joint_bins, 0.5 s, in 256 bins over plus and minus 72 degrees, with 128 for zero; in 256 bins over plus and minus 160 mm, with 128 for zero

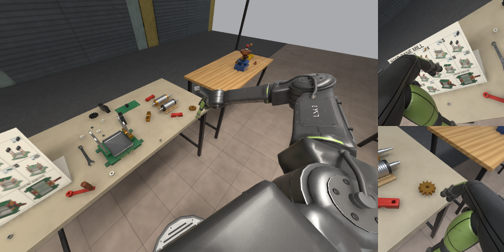R joints 98 61 -122 94 -135 40 -68, 587 -372 923, 29 32 -90, 74 -67 0, 96, tips 15 -11 123, 23 106 124, 6 106 125, -10 40 66, -21 39 60. L joints 114 71 -86 125 -107 104 -99, 412 334 1154, 0 1 -100, -83 -56 -1, 96, tips 15 10 123, 24 -103 125, 6 -104 125, -10 -40 66, -21 -40 59. Torso joints 449. Base. Head -28 47. Camera 91 -39 1418, 60 -32 -73, -47 -88 0

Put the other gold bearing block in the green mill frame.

128 129 128 129 128 128 128 255 128 128 128 128 128 128 128 128 128 128 128 128 128 128 128 128 128 128 129 128 128 128 255 128 128 128 128 128 128 128 128 128 128 128 128 128 128 128 128 150 135 154 128 128
